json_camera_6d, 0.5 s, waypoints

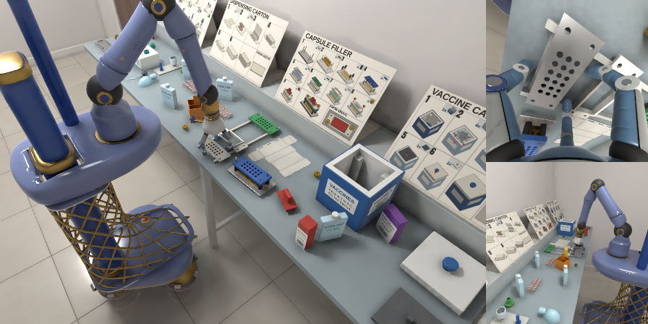R -104 -69 1339, 8 68 73, 78 -50 38, 83, tips 0 -63 146, 38 22 147, -37 21 147. Base. Camera 906, 0 -72 -69
{"arm": {"position": [-0.104, -0.069, 1.339], "rotation": [-0.623, -0.538, 0.568, 0.778, -0.499, 0.381], "gripper": 0.083, "thumb": [0.000, -0.063, 0.146], "index": [0.038, 0.022, 0.147], "middle": [-0.037, 0.021, 0.147]}, "base": [0.000, 0.000, 0.000]}

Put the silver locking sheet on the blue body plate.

{"arm": {"position": [-0.104, -0.069, 1.339], "rotation": [-0.617, -0.546, 0.567, 0.783, -0.496, 0.374], "gripper": 0.067, "thumb": [0.000, -0.050, 0.147], "index": [0.033, 0.019, 0.147], "middle": [-0.032, 0.019, 0.147]}, "base": [0.000, 0.000, 0.000]}
